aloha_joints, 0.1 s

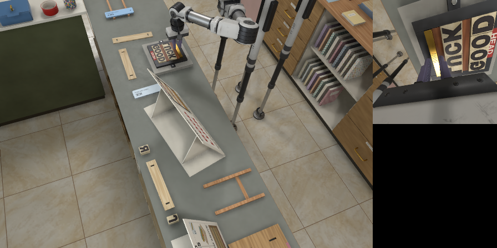R joints -76 108 83 138 73 82 -148, 552 23 59, 0 0 -100, 100 -7 0, 21. Torso joints 590. Base. Camera 1071 1142 1212, -26 -47 -84, -91 42 4
[-1.333, 1.880, 1.441, 2.415, 1.265, 1.424, -2.585, 0.19, 0.590, 0.000, 0.000, 0.000]

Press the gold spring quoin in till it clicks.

[-1.339, 1.881, 1.443, 2.418, 1.275, 1.423, -2.580, 0.06, 0.590, 0.000, 0.000, 0.000]
